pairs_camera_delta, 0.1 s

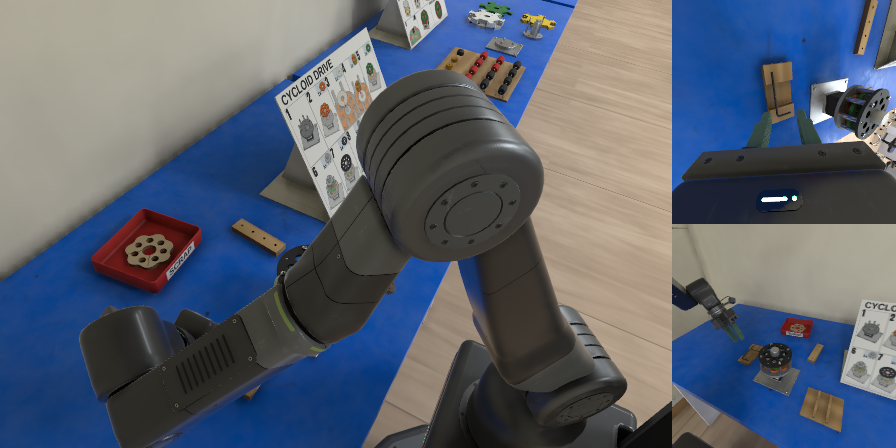R -178 199 697, 15 32 94, 42 -88 23, 36. Base. Camera 736, 9 -72 -69

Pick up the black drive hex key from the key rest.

position x=-2 y=+20 z=+19 rotation rx=-0.1 ry=-0.2 rz=+0.0 | base forward=+0 left=+0 turn_left=+0.0
